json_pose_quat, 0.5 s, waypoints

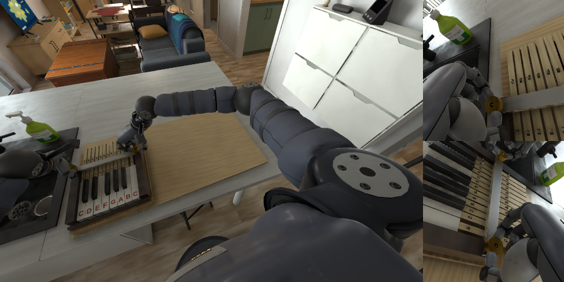R 570 12 984, 0 -1 -100, 44 90 0, 10, tips 18 30 106, 18 64 108, 7 45 62, -10 42 56, -22 41 51. L 609 229 985, 0 1 -100, -99 -15 0, 10, tips 18 -30 106, 18 -64 108, 7 -45 63, -10 -42 56, -22 -41 51. Base. Camera 112 -41 1497, 51 -34 -79, -55 -83 0
{"right": {"position": [0.570, 0.012, 0.984], "rotation": [0.003, 0.228, 0.974, -0.003], "gripper": 0.010, "thumb": [0.018, 0.030, 0.106], "index": [0.018, 0.064, 0.108], "middle": [0.007, 0.045, 0.062], "ring": [-0.010, 0.042, 0.056], "little": [-0.022, 0.041, 0.051]}, "left": {"position": [0.609, 0.229, 0.985], "rotation": [0.001, -0.757, 0.653, 0.004], "gripper": 0.010, "thumb": [0.018, -0.030, 0.106], "index": [0.018, -0.064, 0.108], "middle": [0.007, -0.045, 0.063], "ring": [-0.010, -0.042, 0.056], "little": [-0.022, -0.041, 0.051]}, "base": [0.000, 0.000, 0.000]}

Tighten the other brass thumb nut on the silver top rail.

{"right": {"position": [0.569, 0.011, 0.984], "rotation": [0.001, 0.596, 0.803, -0.003], "gripper": 0.000, "thumb": [0.018, 0.040, 0.102], "index": [0.019, 0.053, 0.103], "middle": [0.007, 0.045, 0.063], "little": [-0.021, 0.041, 0.052]}, "left": {"position": [0.611, 0.228, 0.984], "rotation": [-0.003, -0.446, 0.895, 0.002], "gripper": 0.000, "thumb": [0.018, -0.040, 0.102], "index": [0.020, -0.053, 0.102], "little": [-0.021, -0.041, 0.052]}}
